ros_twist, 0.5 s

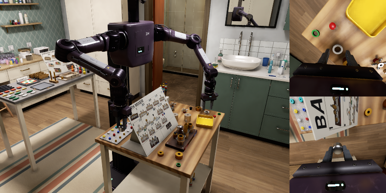R 299 -397 196, -1 1 -100, 100 10 -1, 32. L 451 395 42, 0 0 -100, -62 -79 0, 53. Base. Camera 1047 -1119 814, -58 71 -40, 78 63 -1

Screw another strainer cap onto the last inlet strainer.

right_twist: {linear: {x: 0.115, y: 0.088, z: -0.007}, angular: {x: -0.01, y: -0.01, z: 0.01}}
right_gripper: {position: 0.027}
left_twist: {linear: {x: -0.001, y: 0.000, z: 0.001}, angular: {x: 0.00, y: 0.00, z: 0.00}}
left_gripper: {position: 0.053}
cmd_vel: {linear: {x: 0.000, y: 0.000}, angular: {z: 0.000}}
